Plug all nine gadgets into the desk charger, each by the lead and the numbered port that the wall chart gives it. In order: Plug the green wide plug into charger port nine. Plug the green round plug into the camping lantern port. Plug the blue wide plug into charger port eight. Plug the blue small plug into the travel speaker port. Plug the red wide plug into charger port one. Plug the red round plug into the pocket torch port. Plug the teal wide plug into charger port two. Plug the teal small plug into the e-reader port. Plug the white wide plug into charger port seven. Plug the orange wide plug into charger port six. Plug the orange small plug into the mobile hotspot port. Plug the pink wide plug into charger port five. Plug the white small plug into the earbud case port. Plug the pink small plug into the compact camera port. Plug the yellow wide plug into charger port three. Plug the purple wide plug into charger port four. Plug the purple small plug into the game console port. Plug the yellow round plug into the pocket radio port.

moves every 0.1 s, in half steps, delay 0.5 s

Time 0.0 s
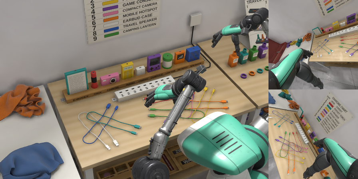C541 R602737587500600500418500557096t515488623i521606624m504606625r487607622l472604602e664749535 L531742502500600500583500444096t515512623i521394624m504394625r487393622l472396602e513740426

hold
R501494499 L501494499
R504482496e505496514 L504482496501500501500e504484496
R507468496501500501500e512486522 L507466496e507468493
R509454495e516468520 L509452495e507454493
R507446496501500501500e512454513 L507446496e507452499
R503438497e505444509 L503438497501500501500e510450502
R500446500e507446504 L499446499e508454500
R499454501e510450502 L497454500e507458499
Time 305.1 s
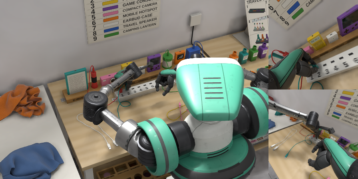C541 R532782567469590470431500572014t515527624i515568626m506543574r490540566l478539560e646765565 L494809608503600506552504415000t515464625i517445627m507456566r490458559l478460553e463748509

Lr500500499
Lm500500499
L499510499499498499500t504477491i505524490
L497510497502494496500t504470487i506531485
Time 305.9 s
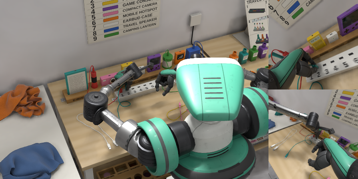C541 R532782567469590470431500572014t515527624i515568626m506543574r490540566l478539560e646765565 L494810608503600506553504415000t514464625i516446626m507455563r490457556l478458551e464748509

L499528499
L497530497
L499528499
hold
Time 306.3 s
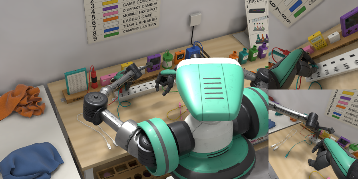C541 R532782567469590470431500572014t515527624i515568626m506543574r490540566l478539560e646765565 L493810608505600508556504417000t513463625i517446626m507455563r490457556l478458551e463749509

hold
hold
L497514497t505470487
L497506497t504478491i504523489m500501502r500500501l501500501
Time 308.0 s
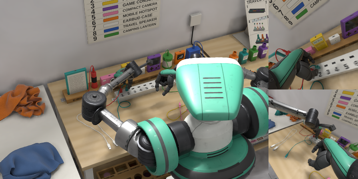C541 R532782567469590470431500572014t515527624i515568626m506543574r490540566l478539560e646764565 L494805606506600508556503417012t515472624i515434625m506457576r490460566l478460558e462746507

L419452422491516505500e455482402
L419458431493514504500e466490411
L431464441494512505500
L449474457496510504500
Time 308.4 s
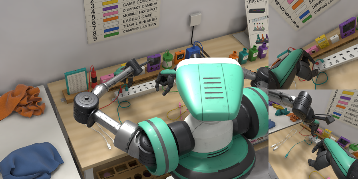C541 R532782567469590470431500572014t515527624i515568626m506543574r490540566l478539560e646764565 L493793594505600507554503416011t515472624i515435625m506457575r490460566l478460559e455740498

L466482472
L484492485497504500500
hold
hold
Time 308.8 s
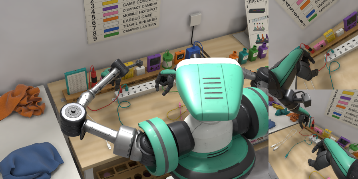C541 R532782567469590470431500572014t515527624i515568626m507543574r490540566l478539560e646764565 L478784579502600503545501411011t515472624i515435625m506457575r490460566l478460559e446737479

hold
B499503500
L500500500 B496511500
B492521500
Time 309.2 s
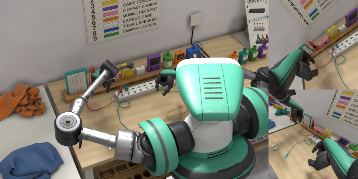C541 R532782567469590470431500572014t515527624i515568626m506543574r490540566l478539560e646764565 L470780572500600501541501409011t515472624i515435625m506457575r490460566l478460559e443737470

B488532500
B485540499
B483545499
B482546499
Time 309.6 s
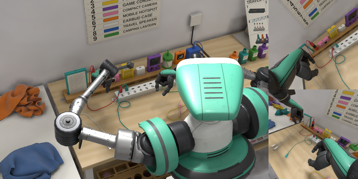C541 R532782567469590470431500572014t515527624i515568626m507543574r490540566l478539560e646764565 L470780572500600500540500408011t515472624i515435625m506457575r490460566l478460559e443737470

B483545500
B485541499
B488534500
B491524500
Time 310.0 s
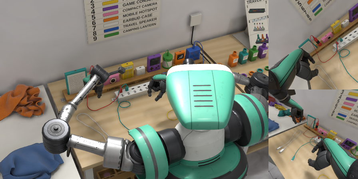C541 R521782556469590470431500572014t515527624i515568626m507543574r490540566l478539560e637764556 L459780561500600500540500408011t515472624i515435625m506457575r490460566l478460559e434737462

B495512500
hold
hold
hold
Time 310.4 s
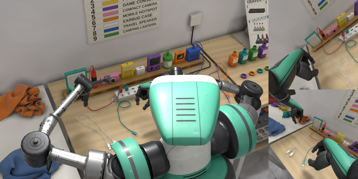C541 R508782543469591471431500572014t515527624i515568626m507543574r490540566l478539560e623764543 L445780548501600500540500408011t515472624i515435625m506457575r490460566l478460559e420737448

hold
hold
hold
hold
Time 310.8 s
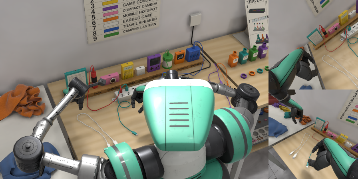C541 R505782540469591471431500572014t515527624i515568626m507543574r490540566l478539560e619764538 L442780545500600500540500408011t515472624i515435625m506457575r490460566l478460559e416737444

hold
Rt500497501i500503500
Rt499487502i499515501
Rt500474501i500528500
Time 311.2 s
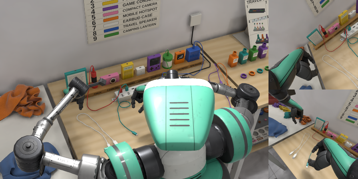C541 R504782540469591471431500572014t515527624i515568626m507543574r490540566l478539560e619764538 L442780545500600500540500408011t515472624i515435625m506457575r490460566l478460559e416737444

Rt500468498i500529498
Rt500474497i501522497
hold
hold
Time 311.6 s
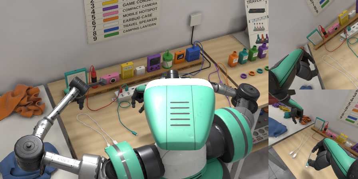C541 R505782540469590470431500572017t515525625i515569626m506543574r490540566l478539560e619764538 L442780545500600500540500408011t515472624i515435625m506457575r490460566l478460559e416737444

hold
R500502500500506497500t501501501i500494502 L500496497500504497500
R499506499500514494500t501507502i500488502 L502492496500508492500
R497512497502526490500t500512501i500485500 L502488493499516484500
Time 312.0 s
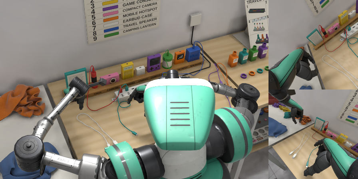C541 R505782540469590470431500572068t515490624i515603624m506543574r490540566l478539560e619764538 L442780545500600500540500408011t515472624i515435625m506457575r490460566l478460559e416737444

R497518497503538486500t500514501i500489496 L503484492498524477500
R497522497503548483500i500491489 L503480489498530472500
R497526497504554480500i501489483 L503476486497534467500
R494528497504558477500t500501497i501490487 L503476486497536465500
R494530497504560477500t500505492i501490493 L505476487499536463500
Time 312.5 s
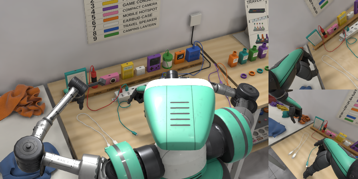C541 R505783540470591472434501575067t515490623i515599626m506543574r490540566l478539560e618764539 L443779545503600500538499407011t515472624i515435625m506457575r490460566l478460559e415738443

R494530497504560477500t500511484i501491499e406484516 L506474489499536463500
R494530497504558477500t500510484i500495500e410458515 L506474489497536465500
R494528497504558475500t501510489i501497500e410442512 L506476489497536465500
R494530497502558476500t501509496i500498500e411442504 L508478488498536466500
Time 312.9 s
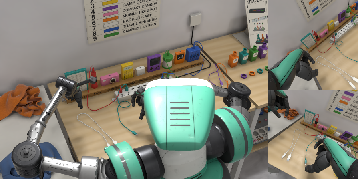C541 R504787540473595482460506592043t515504625i516581614m506543574r490540566l478539560e608765542 L444775542521598496518492402011t515472624i515435625m506457575r490460566l478460559e415739439

R493540498502558479500t500504500e415444497 L508478488497536465500
R494550500503558483500t500501500i501495499m500500499r500501499l501500499e422450493 L508478488497536465500
R496558498502554487500t500501500i500500499m499500500r500501500l501500500e435474489 L507480490498534469500
R497560497499546493500i500500499e451500488 L506484492500528473500
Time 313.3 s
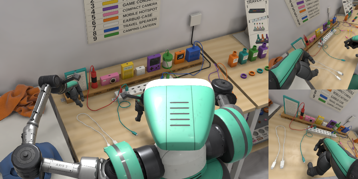C541 R504794540483598493502507600027t516515610i517570608m506543574r490540566l478539560e591762545 L446770540542590486490489401011t515472624i515435625m506457575r490460566l478460559e414742439

R499552496497534497500t500505499i500498499m500500499r500500499l500500499e466502490 L506484495498520480500
R500540497499522499500t501502500i500501501m501500500r500499500l500501500e478498494 L504492496498514486500
R500520497500510500500t501502499i500499500e489494497
Rt501501500i500502501m500500501r500500501l500500501
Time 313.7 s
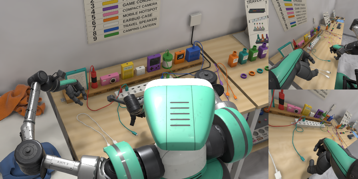C541 R503802540496600499542502591019t516522607i517567608m506543574r490540566l478539559e574750545 L448765537558577472463494407011t515472624i515435625m506457575r490460566l478460559e416744446

L501500499
R500498500
R500500500
R500506500
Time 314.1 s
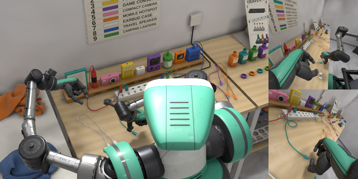C541 R503813539500600499564501577015t517525606i518566607m506543573r490540565l479539559e566750543 L449762535563568462449500414011t515472624i515435625m506457575r490460566l478460559e417746452

R500516500500496500500e497492500
R500526500500494500500e493486498
R499534499500492500500e496494498
R499538499500494500500e494508497
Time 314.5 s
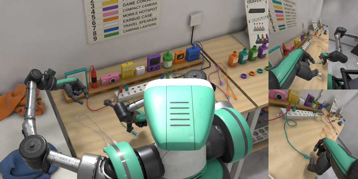C541 R503814539500600499565501576014t518526606i518568608m506543574r490540566l478539560e565750543 L449762535564567462448500415011t515472624i515435625m506457575r490460566l478460559e417746452

R501540499500494500500
R501532499
R500526500
R500516500
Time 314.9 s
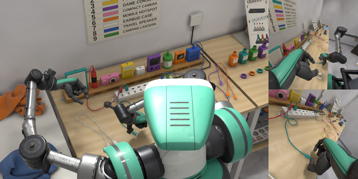C541 R503817539500600499564501577014t518526606i518568608m506543574r490540566l478539560e565748543 L449762535564567462448500415011t515472624i515435625m506457575r490460566l478460559e417746452

R500510500
hold
hold
hold
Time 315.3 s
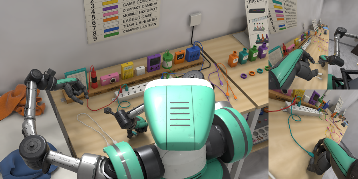C541 R503825539500600499561501580014t518526606i518568608m506543574r490540566l478539560e564751543 L449762535564567462448500415011t515472624i515435625m506457575r490460566l478460559e417746452

Rt500503500i500498501
Rt500505500i500496501
R501504499
Ri500496500
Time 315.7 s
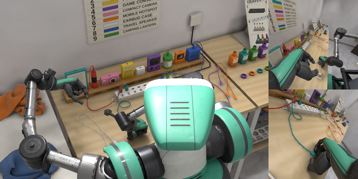C541 R503827539500600499561501580014t518526606i518568607m506543574r490540566l478539560e564752542 L449762535564567462448500415011t515472624i515435625m506457575r490460566l478460559e417746452

Ri500496500
Rt500501501i500496501
Rt500502501i501496501
Rt500503500i501496501
Rt500503500i501495501
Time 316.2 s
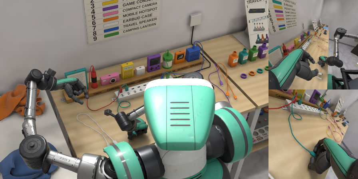C541 R503827539500600499561501580008t518531606i518564607m506543574r490540566l478539560e564752542 L449762535564567462448500415011t515472624i515435625m506457575r490460566l478460559e417746452

Rt500503500i500495500
R499504499t500500499i500499499
Rt500503498i500497498m500500498r500500498l501500498
Rt501505497i501496497m500500497r500500497
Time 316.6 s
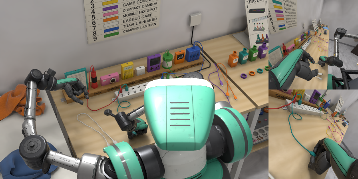C541 R503827539500600499561501580004t518532607i518560608m506543574r490540566l478539560e564752542 L449762535564567462448500415011t515472624i515435625m506457575r490460566l478460559e417746452

Rm500500497r500500497l501500497
Rt501505498i501494498m500500497r500500497
Rm500500497r500500497l501500497
Rm500500497r500500497
